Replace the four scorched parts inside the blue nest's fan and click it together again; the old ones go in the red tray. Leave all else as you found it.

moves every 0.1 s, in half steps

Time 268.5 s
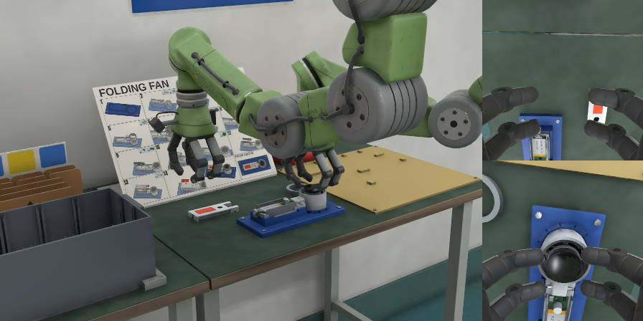C518 R535621569500600501566500425033t519476630i518525631m482525630r482475630e599575529 L474607543499600499446500584045t519531631i518470631m482470630r482530631e520564484

R511468572498508501500 L534538581493500511500
R512474602498510501500 L539544597492500512500
R515482612500514500500 L543548602493500514500
R514488608502514499500 L540552592495500512500
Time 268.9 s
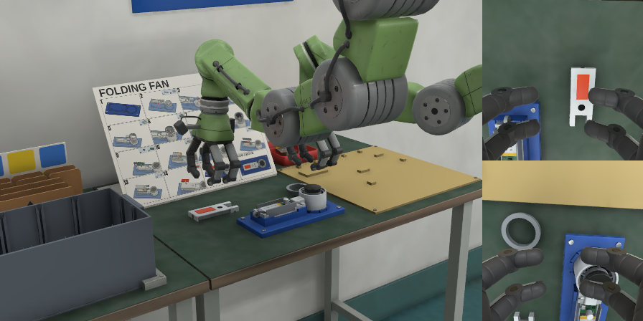C518 R537616588500600499560500420033t519476630i518524631m482524630r482475630e594571538 L481616562490599492446501584045t519531631i518470631m482470630r482530631e521563498

R514488595502512499500 L534556576496500511500
R511488572503508500500 L520552543
R508492548503506500500 L509544514
R504494520 L500526497
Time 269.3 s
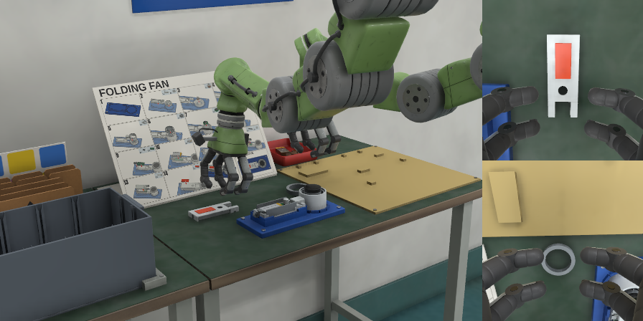C518 R539615603500600499555500416032t519476630i518524631m482524630r482475630e590568548 L486626573486598489446501584045t519531631i518470631m482470630r482530631e523561507

R501496504 L499508496
hold
hold
hold
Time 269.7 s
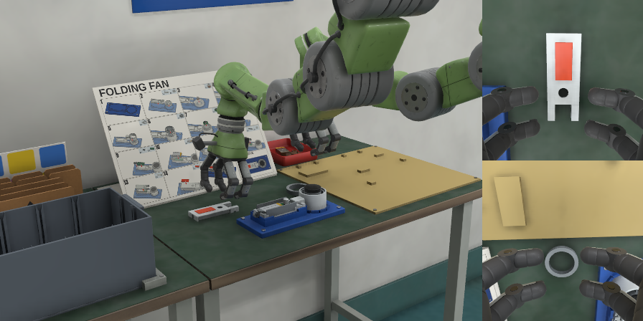C518 R540614605500600500554500416032t519476630i518524631m482524630r482475630e590567548 L486628572486599490446500584045t519531631i518470631m482470630r482530631e523562506

hold
R499498496
L499498496
hold
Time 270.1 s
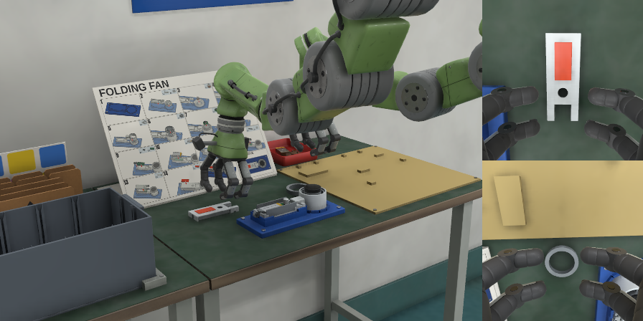C518 R540614605500600500554500416032t519476630i518524631m482524630r482475630e590568548 L486628572486599490446500584045t519531631i518470631m482470630r482530631e523562506

hold
R499498498
hold
R500498497t500498502i500502502m500502502r500498502
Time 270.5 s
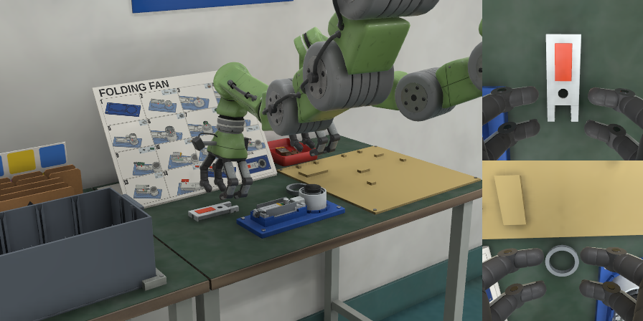C518 R539614605500600500554500416032t519476630i518524631m482524630r482475630e590567548 L485628572486599490446500584045t519531631i518470631m482470630r482530631e523562506

Rt500488511i500512511m500513511r500488511
Rt500472517i500530517m500530517r500470517
Rt500462514i500538514m500538514r500463514
Rt500465505i500533506m500532506r500468506
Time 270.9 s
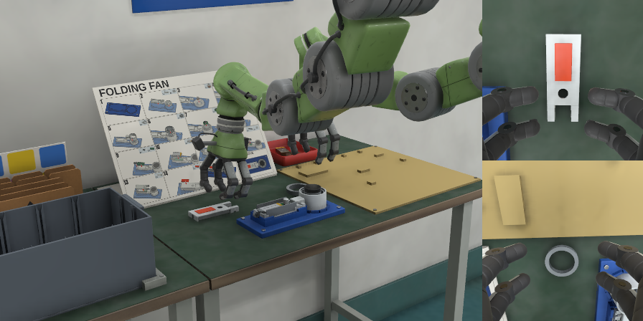C518 R539614605500600500554500416072t519456645i518544645m482545645r482455645e590568548 L485628572486599490446500584045t519531631i518470631m482470630r482530631e523562506

Rt500477500i500522500m500522500r500478500 L500498497
hold
Ri500505499m500505499
hold
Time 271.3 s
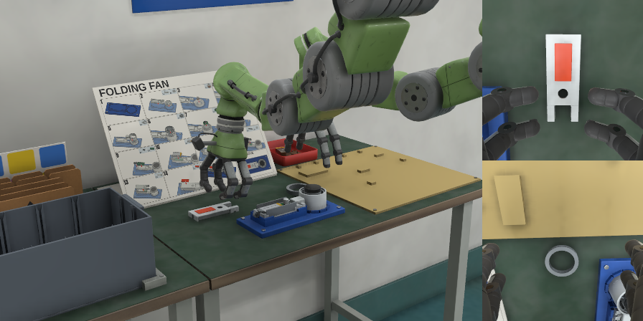C518 R539614605500600500554500416126t519426647i518574647m482574647r482426647e590568548 L485628572486599490446500584045t519531631i518470631m482470630r482530631e523562506

L500506497500500503500
L502520499498498504500
L502530499498498504500
L502532499500498503500
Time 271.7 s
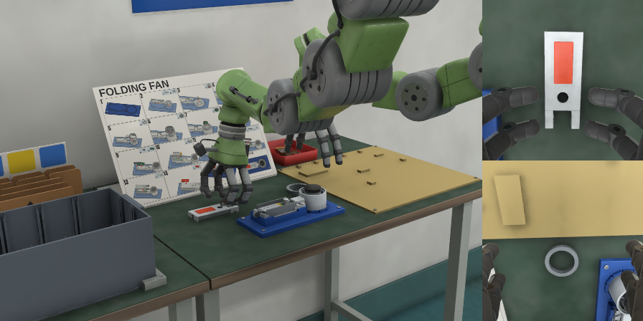C518 R539614605500600500554500416126t519426647i518574647m482574647r482426647e590568548 L485633572483598489445500583045t519531631i518470631m482470630r482530631e523562507

L502524499
hold
L500500497500500500500
hold
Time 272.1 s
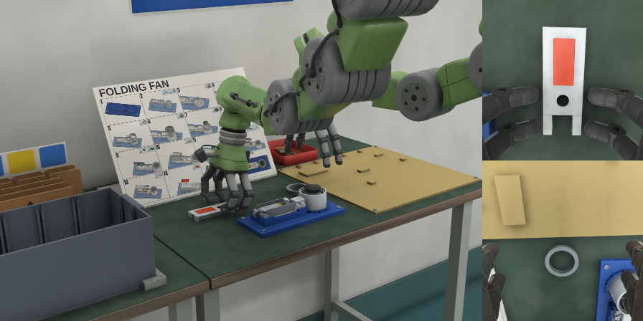C518 R539614605500600500554500416126t519426647i518574647m482574647r482426647e590568548 L485635572483598489444500583045t519531631i518470631m482470630r482530631e523562508

hold
Lt500494500i500505500m500505500r500495500
hold
Lt500495500i500505500r500495500
Lt500497500i500504500m500504500r500496500
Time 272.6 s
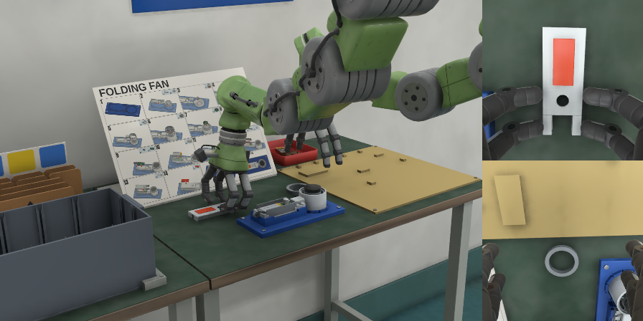C518 R539614605500600500554500416126t519426647i518574647m482574647r482426647e590568548 L485635572483598489445500583035t519525631i518474631m482474630r482526631e523562508

Lt500502500i500501500m500501500r500499500
Lt500501499i500503499m500504499r500496499
Lt500500499i500504498m500505498r500494498
hold
Lt500497499i500504498m500507498r500493497
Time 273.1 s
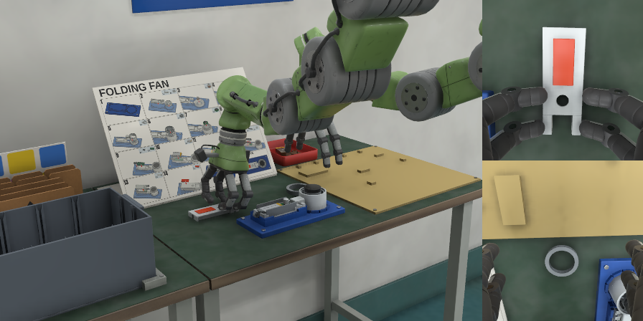C518 R539614605500600500554500416126t519426647i518574647m482574647r482426647e590568548 L485635572483598489445500583030t518525630i518479629m482475630r482525631e523562508

Li500503499
Li500502500r500494498
Lt500499500i500502500r500493498
Lt500500501i500496502m500502500r500499500
Li500495502
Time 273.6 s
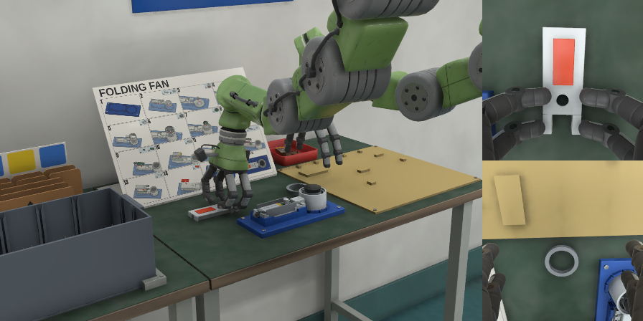C518 R539614605500600500554500416126t519426647i518574647m482574647r482426647e590568548 L485635573483598489445500583025t518523629i518482628m482475630r482524630e523562508

Lm500502501r500498500
Lt500499500i500501500m500502500
L500498497t500497499i500506498m500505498r500495498
Lt500497499i500507498r500494498
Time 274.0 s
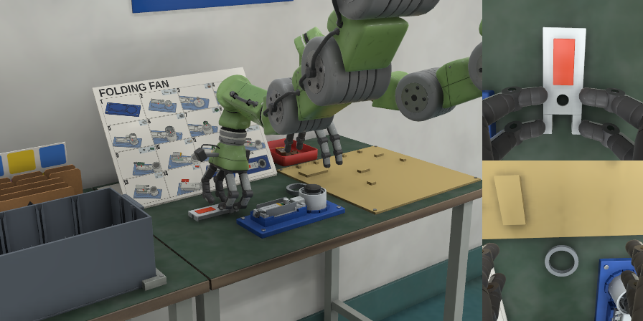C518 R539614605500600500554500416126t519426647i518574647m482574647r482426647e590568548 L486635572483598489445500583026t518522630i518479630m482475630r482525631e523562508

L500496497
L500492497m500506498
L500490497t500498499i500502499m500507497r500493497
L500490497i500502499m500508497r500492497
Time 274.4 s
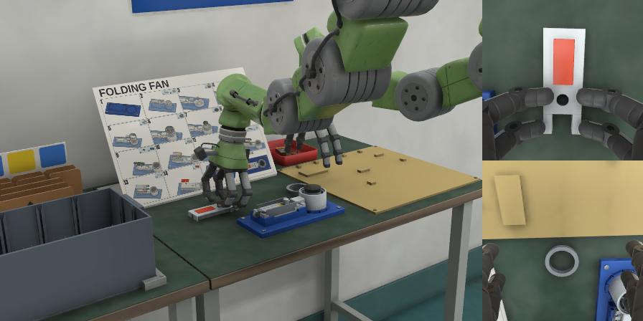C518 R539614605500600500554500416126t519426647i518574647m482574647r482426647e590568548 L485634573483598489445500583019t518519629i518484628m482475630r482524631e523562508

L500488497i500503499m500509497r500491497
L502486499t500499500
L502484499t500503502i500493503m500504500r500496500
L500488497m500505500r500495500
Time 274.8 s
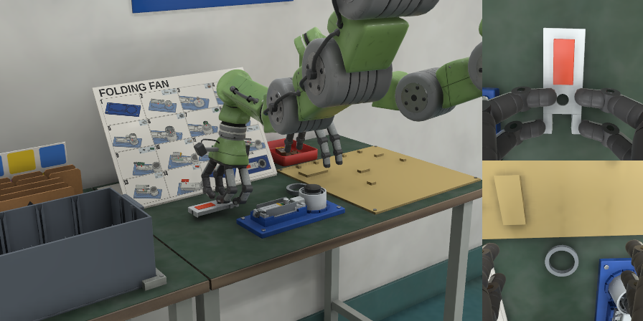C518 R539614605500600500554500416126t519426647i518574647m482574647r482426647e590568548 L485631573483598489444500583017t518518629i518486628m482475631r482524631e523561507

Lm500506500
Lm500506499r500494499
Lm500507498r500494498
Lr500493497
